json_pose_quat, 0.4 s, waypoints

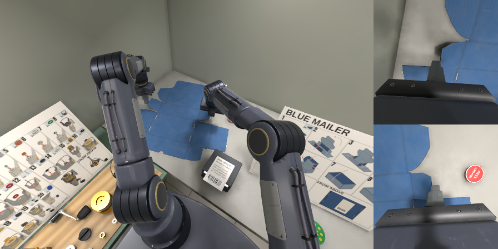R 566 232 47, 31 9 -94, 29 -96 0, 0. L 457 579 44, 0 0 -100, 29 -96 0, 0. Base. Head 33 52. Camera 36 43 666, 52 33 -79, 54 -84 0
{"right": {"position": [0.566, 0.232, 0.047], "rotation": [0.022, -0.976, -0.143, -0.164], "gripper": 0.000}, "left": {"position": [0.457, 0.579, 0.044], "rotation": [0.002, -0.990, -0.144, 0.001], "gripper": 0.000}, "base": [0.000, 0.000, 0.000], "head": [0.574, 0.907]}

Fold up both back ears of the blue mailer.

{"right": {"position": [0.569, 0.227, 0.024], "rotation": [0.023, -0.976, -0.143, -0.165]}, "left": {"position": [0.456, 0.584, 0.020], "rotation": [-0.001, -0.990, -0.144, 0.001]}}
